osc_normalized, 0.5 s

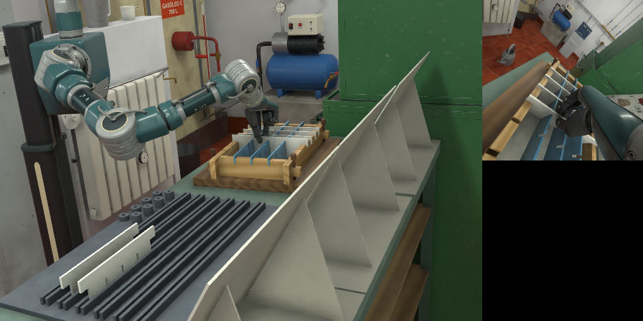R 601 -161 87, 6 4 -100, 28 96 6, 0, tips 14 39 124, 24 54 125, 6 54 125, -10 43 56, -22 42 50. Base. Camera 719 -1637 551, -11 94 -34, 99 9 -7

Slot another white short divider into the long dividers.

[0.003, 0.001, -0.043, 0.000, 0.000, 0.000, 1.00, 0.000, 0.000, 0.000, 0.000, 0.000, 0.000, 0.000, 0.000, 0.000, 0.000, 0.000, 0.000, 0.000, 0.000, 0.000, 0.000, 0.000, 0.000]
